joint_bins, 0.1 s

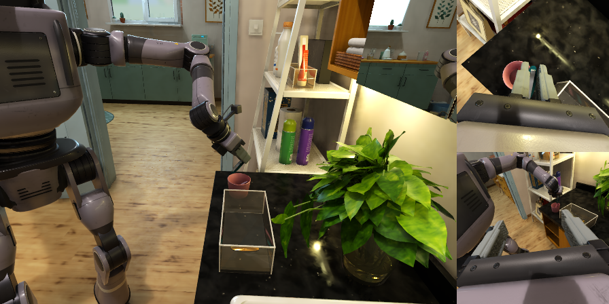R joints 52 22 -18 87 116 -96 133, 439 -92 440, -30 93 -21, 95 29 -5, 94. L joints 81 66 -108 101 -136 88 126, 427 512 159, 12 66 -74, 98 -18 -1, 17. Torso joints 382. Camera 917 -22 508, -66 63 -42, 68 73 2

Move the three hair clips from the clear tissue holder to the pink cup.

128 128 128 128 128 128 128 255 121 130 125 127 120 124 133 18 128
